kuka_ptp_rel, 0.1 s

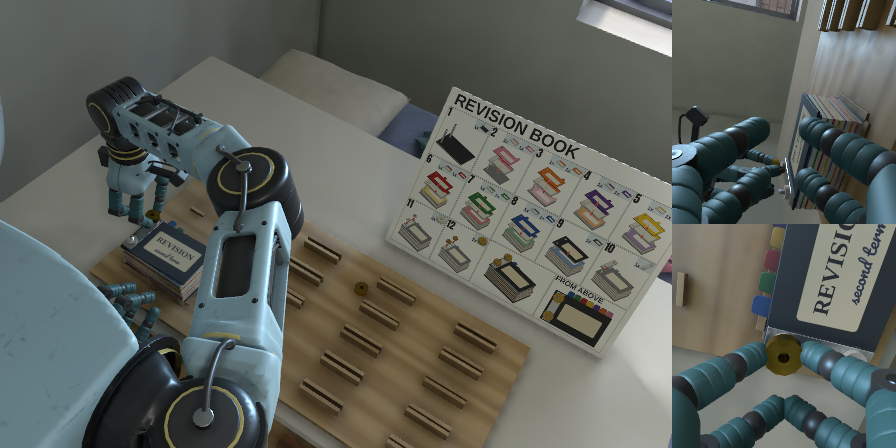R joints 91 -19 -105 60 99 -77 -113, 413 163 90, -1 0 -100, -98 -18 1, 16, tips 19 -16 130, 19 16 131, -19 6 127, -19 -5 127. L joints 10 32 -104 127 -82 -99 97, 266 45 105, 99 -7 -10, -11 -17 -98, 17, tips 19 17 131, 19 -16 131, -19 -16 131, -19 16 131. Torso joints 671. Base. Camera -67 -373 897, 60 24 -77, 47 -88 9

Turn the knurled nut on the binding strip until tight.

R: PTP_REL {A1 -0.15, A2 -0.55, A3 0.08, A4 -1.36, A5 0.20, A6 -0.57, A7 6.51}
R: GRIP(1.1)
L: GRIP(16.9)
